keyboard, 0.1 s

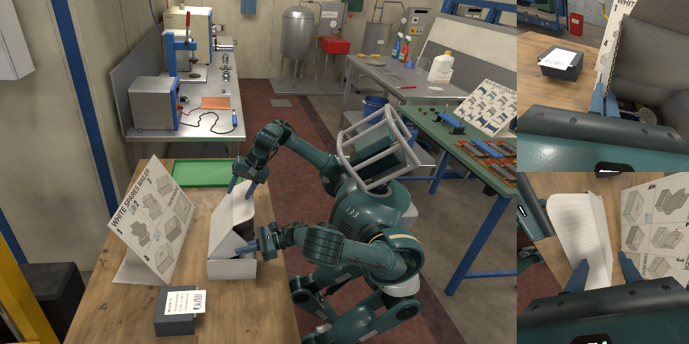R -35 634 844, -38 92 -4, -92 -38 -8, 53. L -27 786 735, -95 29 -9, -10 -1 99, 2. Base. Camera 1721, 3 55 84, 100 -5 0

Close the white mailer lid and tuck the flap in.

R> a1 f17 l3 L> x2
